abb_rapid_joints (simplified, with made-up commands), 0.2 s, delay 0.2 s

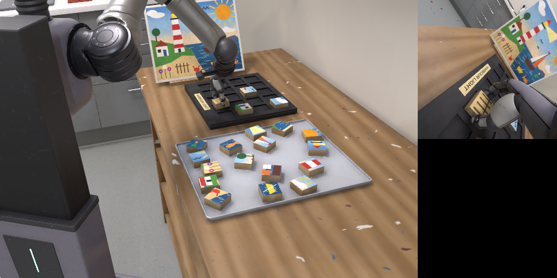R joints 120 -9 -41 113 -73 57 40, 447 -291 42, -4 -12 -99, 85 52 -10, 39, tips 13 13 104, 20 65 105, 6 65 105, -8 36 47. Torso joints 748. Base. Camera -721 -599 610, 83 25 -51, 26 -96 -5
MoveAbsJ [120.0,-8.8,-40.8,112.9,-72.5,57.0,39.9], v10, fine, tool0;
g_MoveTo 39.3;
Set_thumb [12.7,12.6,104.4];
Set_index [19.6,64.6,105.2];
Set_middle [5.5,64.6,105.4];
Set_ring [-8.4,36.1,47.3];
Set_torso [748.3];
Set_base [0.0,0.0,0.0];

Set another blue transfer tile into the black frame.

MoveAbsJ [119.2,-6.5,-39.9,112.1,-71.7,58.6,39.3], v50, fine, tool0;
g_MoveTo 24.4;
Set_thumb [14.1,29.1,101.5];
Set_index [19.4,56.8,103.4];
Set_middle [4.7,56.5,103.3];
Set_ring [-8.4,36.2,47.3];
